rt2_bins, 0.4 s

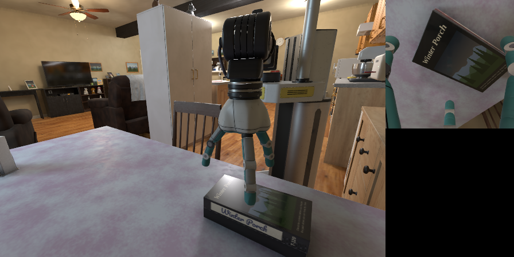R 469 700 109, 0 1 -100, -76 65 1, 142, tips 0 -82 146, 71 41 147, -71 41 147. Camera 597 1009 302, -10 -95 -29, -99 11 -3

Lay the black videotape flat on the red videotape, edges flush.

0 128 128 142 128 128 128 0 128 128 128 128 128 128 128 128 128
